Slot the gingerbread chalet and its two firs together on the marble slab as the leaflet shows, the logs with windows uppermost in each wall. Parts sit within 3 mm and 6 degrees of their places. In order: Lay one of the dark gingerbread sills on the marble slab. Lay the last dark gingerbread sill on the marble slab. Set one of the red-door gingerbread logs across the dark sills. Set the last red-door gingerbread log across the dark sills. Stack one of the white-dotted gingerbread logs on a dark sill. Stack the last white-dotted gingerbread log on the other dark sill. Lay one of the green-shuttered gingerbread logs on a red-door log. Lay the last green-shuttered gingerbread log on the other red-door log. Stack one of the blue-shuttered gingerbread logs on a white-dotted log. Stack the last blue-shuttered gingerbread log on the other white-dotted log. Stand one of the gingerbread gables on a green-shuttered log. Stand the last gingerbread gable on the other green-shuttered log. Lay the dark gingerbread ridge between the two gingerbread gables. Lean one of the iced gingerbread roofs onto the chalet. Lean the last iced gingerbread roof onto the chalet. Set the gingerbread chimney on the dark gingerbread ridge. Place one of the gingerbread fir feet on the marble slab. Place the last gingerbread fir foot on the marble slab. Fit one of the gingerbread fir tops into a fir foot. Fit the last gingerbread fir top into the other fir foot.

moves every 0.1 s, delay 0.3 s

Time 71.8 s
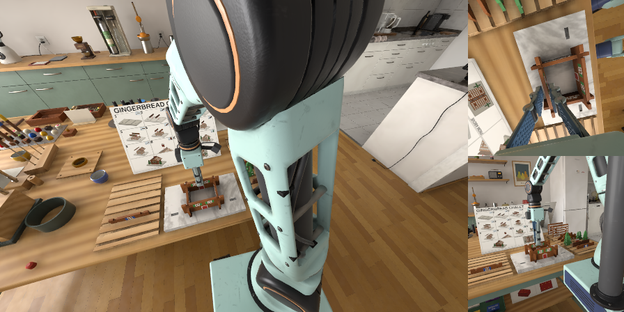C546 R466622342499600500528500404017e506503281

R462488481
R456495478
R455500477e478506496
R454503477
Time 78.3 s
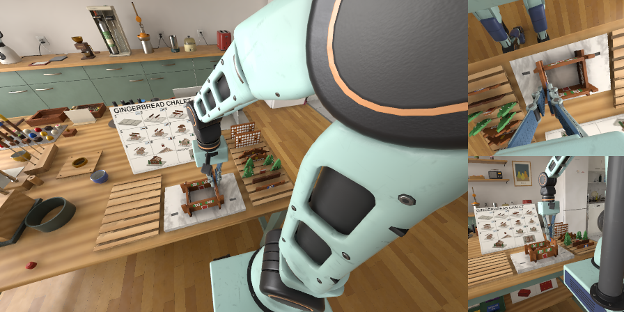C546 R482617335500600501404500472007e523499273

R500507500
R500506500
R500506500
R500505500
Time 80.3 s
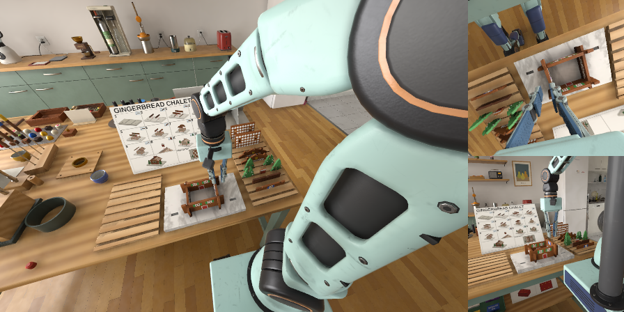C546 R488612336499600501401500487020e530499271

R524501504500519500500
R524502504500519500500
R523502504500518500500
R522503504500518499500
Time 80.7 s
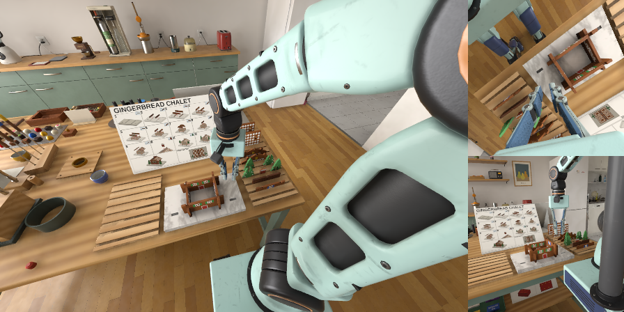C546 R497611338500600501401500511020e536499270

R522504504500519499500
R522505504500519500500
R523506504500518500500
R522506504500518499500
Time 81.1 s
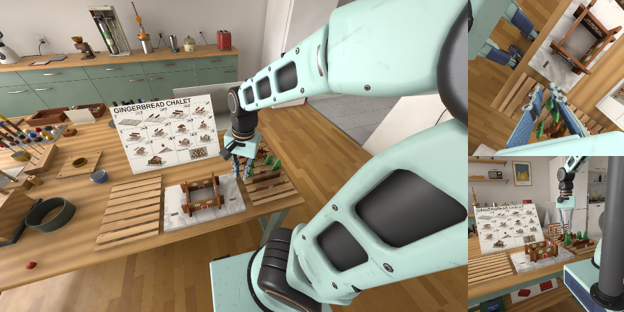C546 R509612340500600501409500542020e538500268

R522507504500519499500
R522507503500518500500
R523508503500518500500
R523509504500518500500
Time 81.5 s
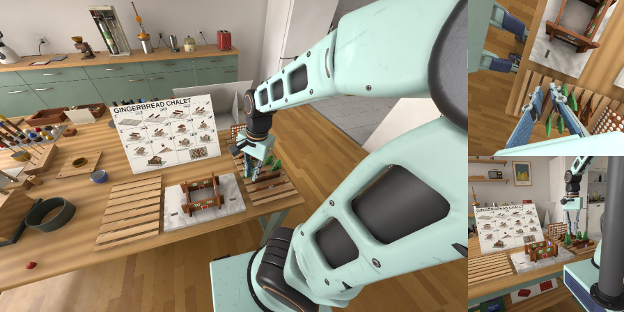C546 R519615341500600501425500566020e537499268

R523510505500518500500
R524511505500518499500
R524514504500518499500
R522517504500517500500
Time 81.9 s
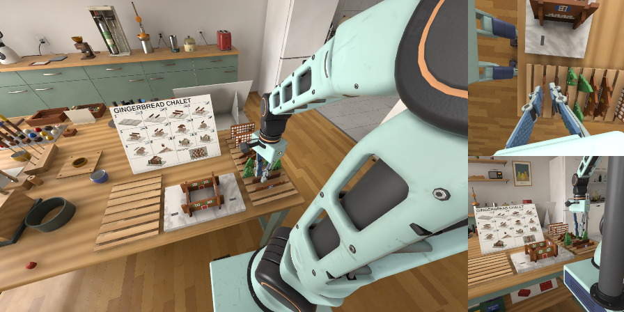C546 R529619343499600500446499584020e533499270

R516517503500512500500
R509514502501506499500
R503508501501502499500
hold
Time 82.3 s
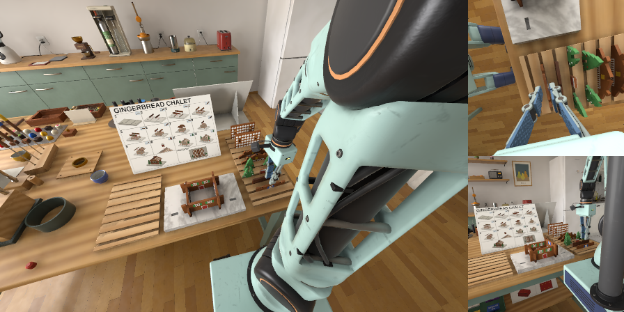C546 R538626345499600500468500595020e524500278

hold
hold
R499510500e488503510
R499520500e480505519
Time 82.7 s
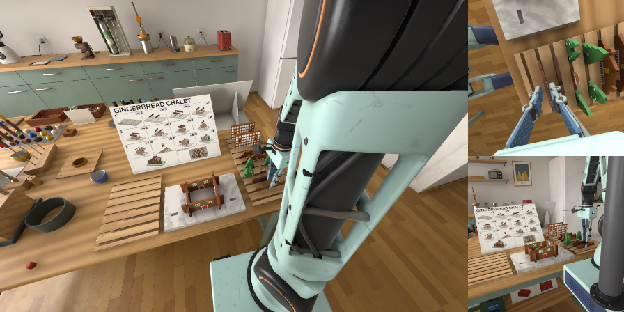C546 R539628345500600500470500595020e522500280

R500521500e483506520
R501516500e490505515
R500509500e495503508
Re499500502
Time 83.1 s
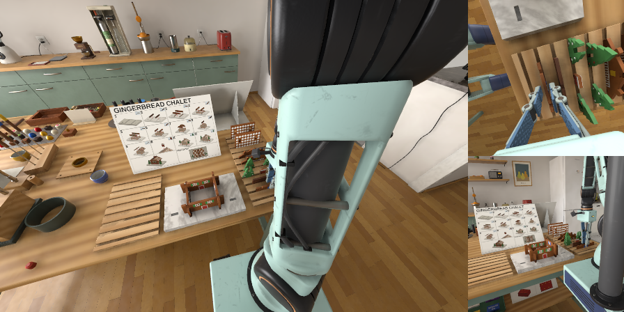C546 R539634345501600500470500595020e516502287

hold
R500500500501500500480
hold
hold
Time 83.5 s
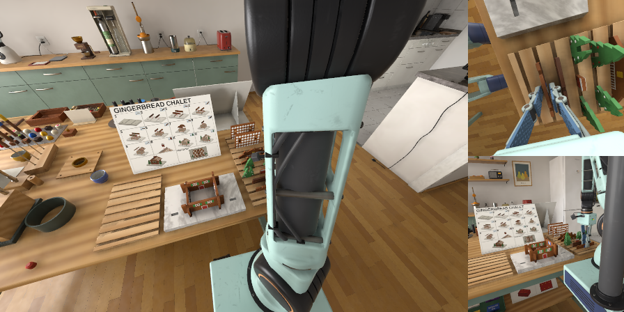C546 R539637345501600500470500595020e515503289

hold
hold
hold
R500498500
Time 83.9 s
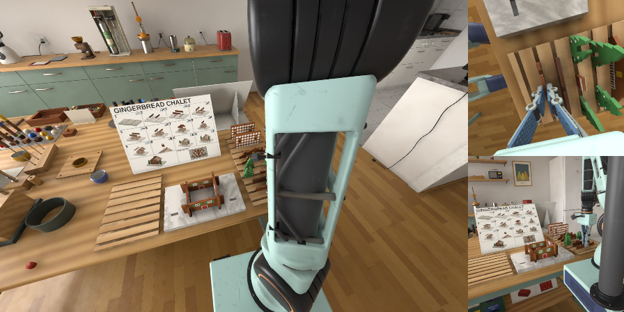C546 R539637345501600501470499595007e515503288

R500490500
R499481500
R494474498499497500500
R488470497499493500500
R479472495500489500500
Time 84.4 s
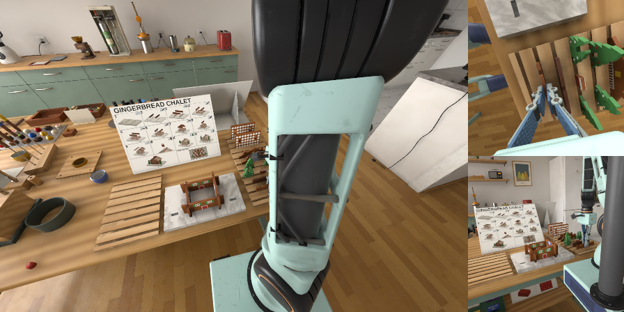C546 R539634345500600501470499595007e518501284

R470475493500485500500
R466480492499483500500
R465484493499482500500
R466487493499481501500
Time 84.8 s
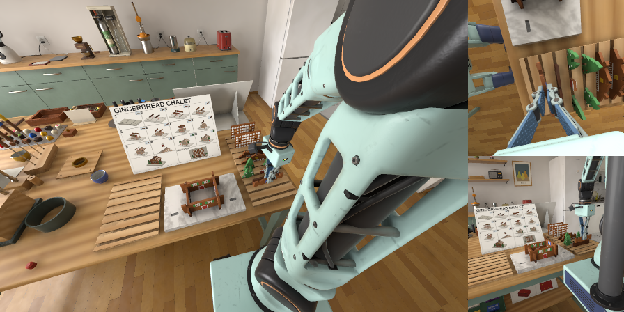C546 R531621343500600502458499591007e534499270

R467489493499482501500
R467490493500482501500e507501500
R467491493500482500500e505501502
R468492493500482500500
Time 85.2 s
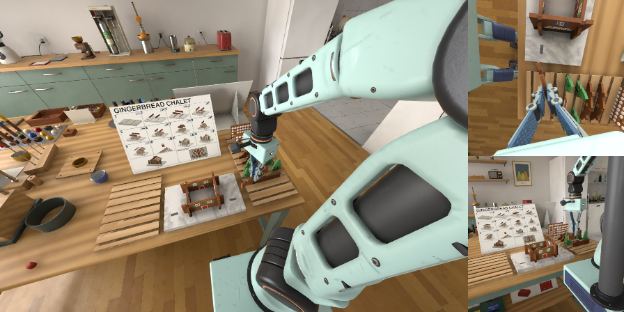C546 R516615340500600501434499575007e539500267

R468493493499482501500
R467493493499482501500
R467494493499482501500
R468496493500482500500
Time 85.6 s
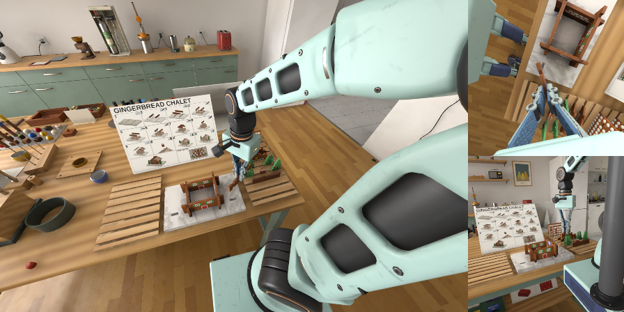C546 R502611337501600501416500555007e539500268

R468496494500482501500
R467497493500482501500
R467498493500482500500
R467499493500482500500
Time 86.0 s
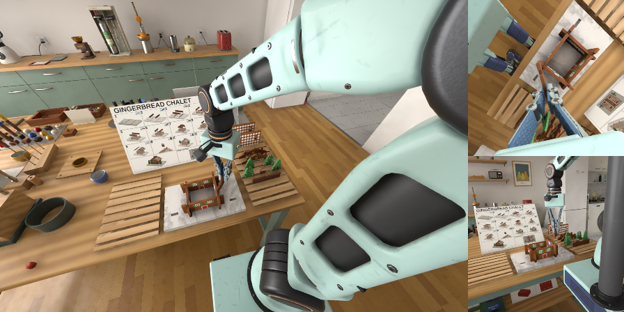C546 R487608334500600501404500530007e533499270

R467500493500482501500
R466503493500482501500
R466507493500482501500
R468513494500484500500
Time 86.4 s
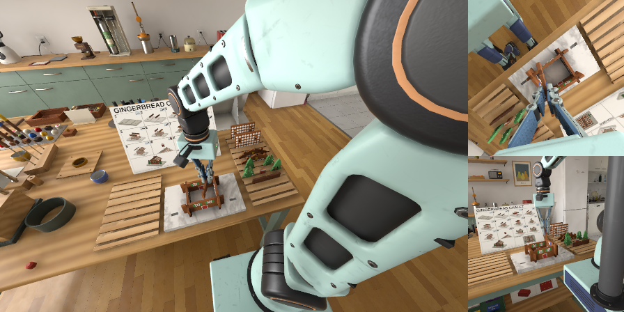C546 R473608331500600501400500502007e525499271

R474517495500487500500
R484518497500493501500
R495516499500497501500
R500509500
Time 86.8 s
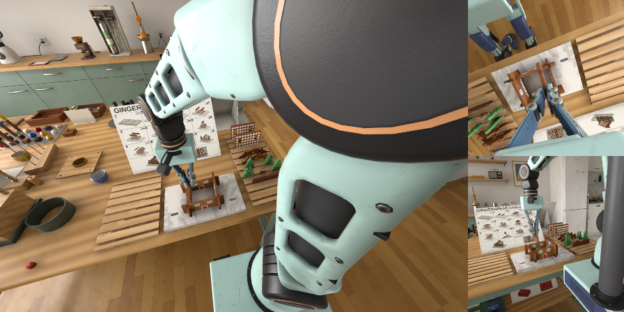C546 R459612328501600501403501477007e512501273

R500502500
hold
hold
R500502499
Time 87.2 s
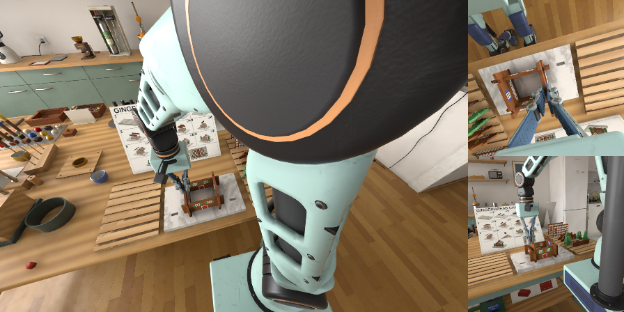C546 R456617327500600501404500472007e509501274

R500505499
R500507500
R500508500
R500507500
R500506500500500501500
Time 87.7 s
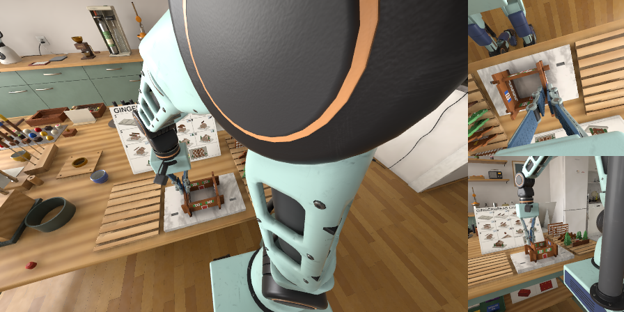C546 R456619327500600501404500472007e508502274

R500505500e495501498
R501505500
R500503499
R500501500
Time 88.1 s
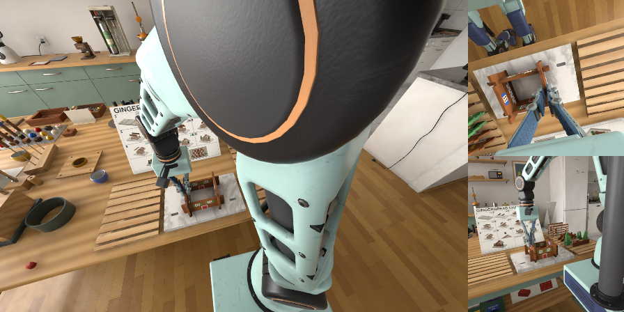C546 R456622327499600501404500472007e506502274

hold
hold
R500501500500500500510
hold
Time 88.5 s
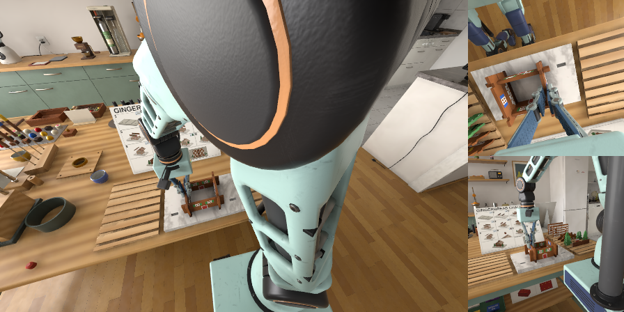C546 R456623327499600501404499472007e505502274

hold
hold
R500494500
R500485500
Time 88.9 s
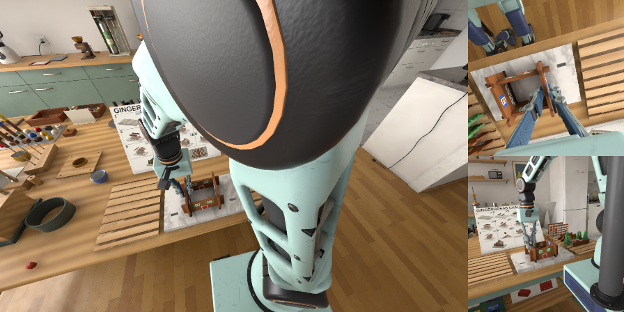C546 R456623327499600501404499472017e505502274

R505479504500498500503
R511476509500494500500
R519478514499489499500
R525483519499485499500
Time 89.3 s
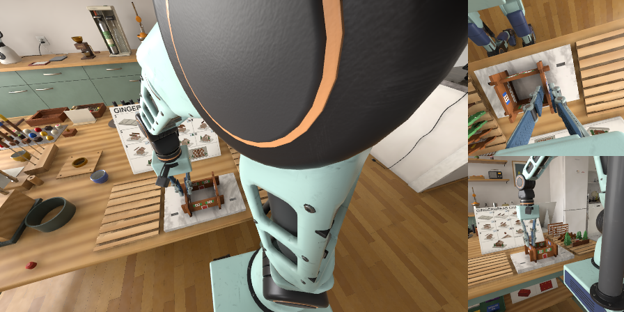C546 R456619327499600501404499472017e507502273

R528488523500483500500
R528492522500483500500
R528494522500482500500
R527496521500482499500
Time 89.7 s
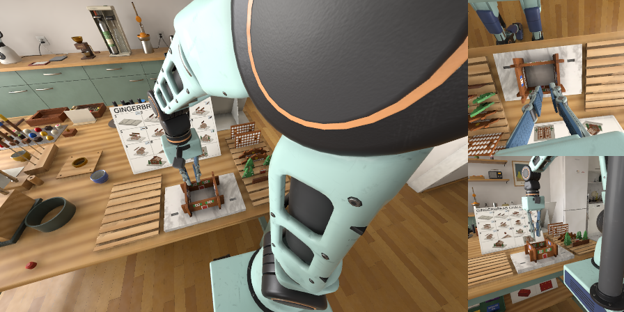C546 R465610334499600500411499454020e515500273

R527497521501482499500
R526498521501482500500
R527498521500482500500
R527499521500482499500
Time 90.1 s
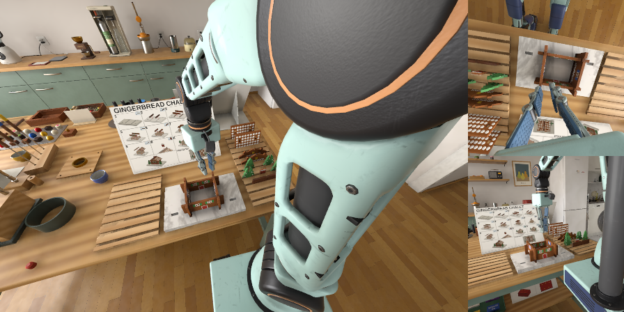C546 R479607345499600500429500430020e518500275

R526500521501482499500
R526501520501482500500
R526501520500482500500
R526501521500482499500
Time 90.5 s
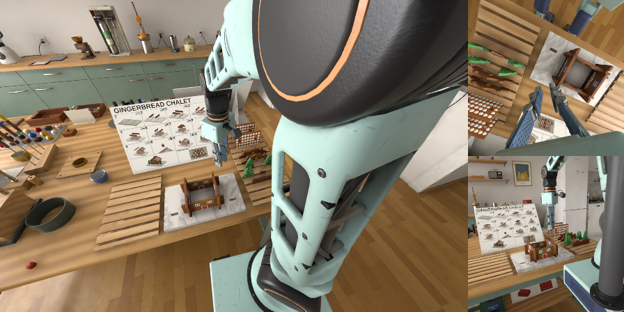C546 R491607354500600500451500413020e516501278

R526502521501482499500
R527503522501482500500
R527504521500482500500e490506517
R527504521501482500500
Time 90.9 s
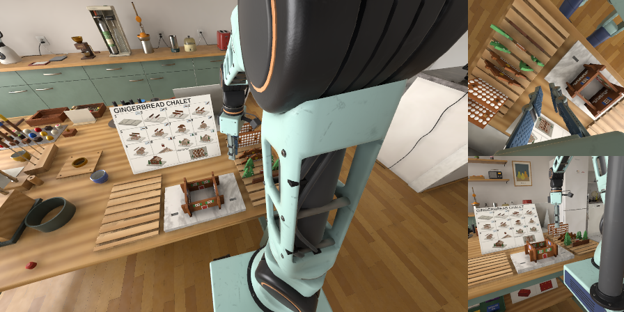C546 R502607363500600500476500403020e513502284

R527504522501482500500
R529505523501482499500
R528508522501482499500
R526511521501483500500
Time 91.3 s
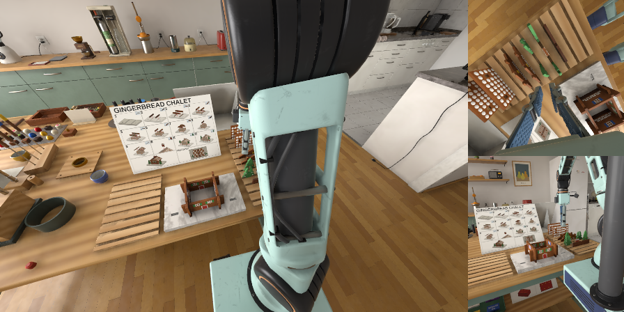C546 R513609372499600500500500400020e510504290

R522512517500487500500
R513513510500493500500
R504509504501497500500
R501504500
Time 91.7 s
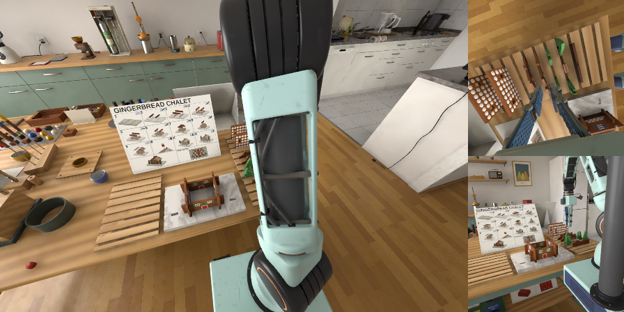C546 R525613381500600500526500403020e510508300

hold
R500500500
hold
hold
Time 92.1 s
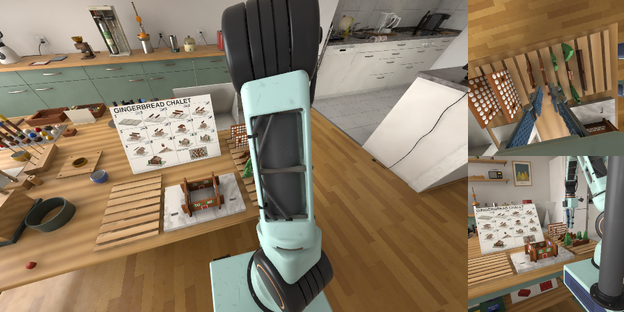C546 R527616383500600500530500405020e510510304

R500510500
R500521501
R500529501e493508512
R499531500501500500500e492508512
R499526500
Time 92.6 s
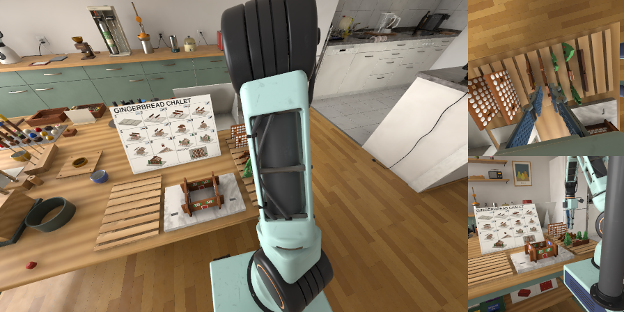C546 R527620383500600500530500405020e510511306

R500518500
R500509500
R500503500
hold
